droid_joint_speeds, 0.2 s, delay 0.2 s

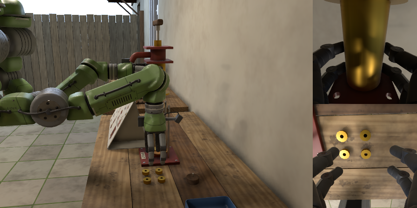R joints 0 -7 84 32 127 139 -135, 537 -201 104, 1 0 -100, -14 -99 0, 76, tips 18 -46 146, 18 46 147, -18 46 147, -18 -46 146. L joints -35 -30 71 84 -27 -52 -44, 600 -20 352, 99 -13 -3, 13 99 1, 50, tips 19 32 146, 18 -34 146, -18 -34 146, -18 32 145. Torso joints 696. Base. Camera 323 -951 482, 27 93 -25, 96 -28 0

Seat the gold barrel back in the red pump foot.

[0.00, -0.30, -0.13, 0.40, 0.05, -0.06, 0.05, 0.40, 0.000, 0.000, 0.000, 0.000, 0.000, 0.000, 0.000, 0.000, 0.000, 0.000, 0.000, 0.000, -0.01, -0.09, 0.06, -0.08, -0.12, 0.10, 0.09, 0.72, 0.000, 0.000, 0.000, 0.000, 0.000, 0.000, 0.000, 0.000, 0.000, 0.000, 0.000, 0.000, -0.018, 0.000, 0.000, 0.00]
